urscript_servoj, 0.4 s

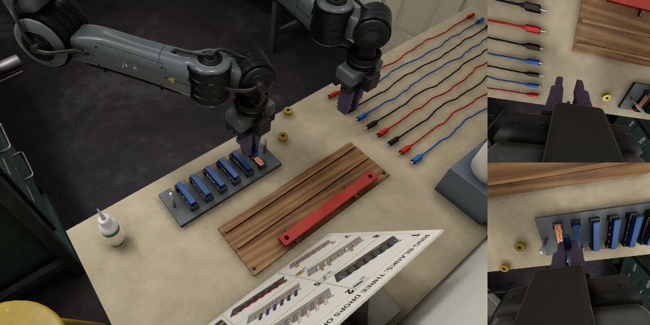R joints 6 -3 -49 80 -32 -86 69, 293 81 83, 0 -1 -100, 20 -98 1, 11. L joints -16 -3 10 106 37 -90 -38, 309 340 105, 0 0 -100, 15 -99 0, 22. Torso joints 757. Base. Camera 747 -177 710, -53 28 -80, 47 88 0
servoj([0.1012, -0.0555, -0.8504, 1.3968, -0.5600, -1.5038, 1.2075]) # right
rq_move(225) # right
servoj([-0.2796, -0.0523, 0.1669, 1.8515, 0.6381, -1.5626, -0.6644]) # left
rq_move(196) # left
set_torso([0.757])
set_base([0.000, 0.000, 0.0000])

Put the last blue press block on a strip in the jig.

servoj([0.1625, -0.0818, -0.9340, 1.2803, -0.5281, -1.4207, 1.3058]) # right
rq_move(255) # right
servoj([-0.2780, -0.0545, 0.1691, 1.8492, 0.6371, -1.5615, -0.6661]) # left
set_base([0.000, 0.000, -0.0003])
